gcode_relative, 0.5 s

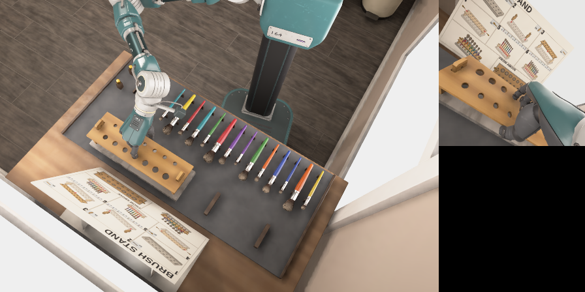R 525 -308 90, 4 0 -100, 97 -25 4, 40, tips 15 9 125, 15 83 126, 7 45 63, -11 43 56, -22 42 51. Base. Camera 849 -14 1083, -37 -7 -92, -31 95 6

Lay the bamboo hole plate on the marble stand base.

G91 G1 X0.0 Y0.0 Z0.0 A0.0 B0.0 C0.0 S43.3
M100 (thumb) 0.7 -8.4 -1.0
M100 (index) -0.3 9.8 0.0
M100 (middle) 0.0 -1.1 6.0
M100 (ring) 0.2 -2.3 6.5
M100 (little) 0.6 -2.0 4.8
